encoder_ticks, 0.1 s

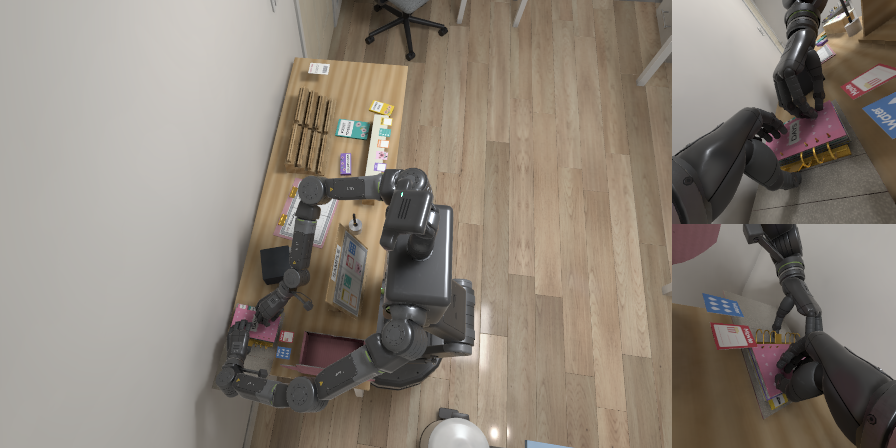R joints 72 7 -117 82 5 -32 94, 464 135 35, 17 23 -96, 70 65 29, 8, tips 16 39 122, 21 63 126, 4 62 125, -12 63 121, -28 65 109. L joints 59 32 -83 39 -32 66 72, 534 198 35, 4 -39 -92, -11 91 -39, 64, tips 14 -5 124, 21 -84 125, 4 -84 125, -12 -85 122, -28 -87 109. Torso joints 377. Base. Camera 88 453 1705, 10 -39 -91, -99 -12 -6
2871,2127,714,2981,2103,1686,3121,8,16,39,122,21,63,126,4,62,125,-12,63,121,-28,65,109,2722,2416,1099,2487,1686,2800,2869,64,14,-5,124,21,-84,125,4,-84,125,-12,-85,122,-28,-87,109,377,0,0,2048

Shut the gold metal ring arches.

2859,2124,712,2970,2094,1688,3122,26,15,21,126,21,63,126,4,62,125,-12,63,121,-28,65,109,2725,2420,1098,2508,1684,2789,2880,50,15,-10,124,21,-85,126,4,-85,125,-12,-85,122,-28,-87,109,377,0,0,2048
